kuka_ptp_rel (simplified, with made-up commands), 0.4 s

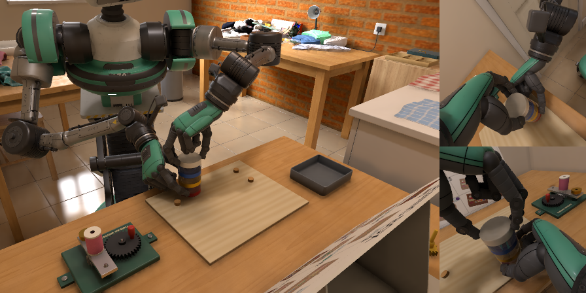R joints 50 14 -59 106 -3 -67 112, 560 121 29, 33 71 -62, 91 -42 0, 31, tips 16 15 124, 15 77 125, 6 45 63, -10 42 56, -22 41 51. L joints 108 47 -90 85 121 -69 -52, 562 127 107, -1 0 -100, -6 100 0, 46, tips 16 -16 124, 24 -77 125, 6 -77 125, -10 -42 56, -22 -42 51. Torso joints 160. Base. Camera 1195 -15 478, -84 28 -47, 30 95 4

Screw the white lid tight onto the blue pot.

R: PTP_REL {A1 0.03, A2 -0.07, A3 -0.03, A4 0.03, A5 -0.05, A6 -0.10, A7 -0.01}
R: GRIP(15.3)
R: SET_thumb({thumb_x -1.3, thumb_y 0.0, thumb_z 0.0})
R: SET_middle({middle_x 0.0, middle_y -0.1, middle_z -1.0})
R: SET_little({little_x -0.5, little_y 1.0, little_z -1.0})
L: PTP_REL {A1 -0.51, A2 -14.31, A3 0.39, A4 -20.97, A5 5.05, A6 -24.28, A7 -35.00}
L: GRIP(31.5)
L: SET_thumb({thumb_x -1.0, thumb_y -0.2, thumb_z 0.0})
L: SET_index({index_x -0.7, index_y 0.5, index_z -0.9})
L: SET_ring({ring_x 0.5, ring_y -1.5, ring_z -1.4})
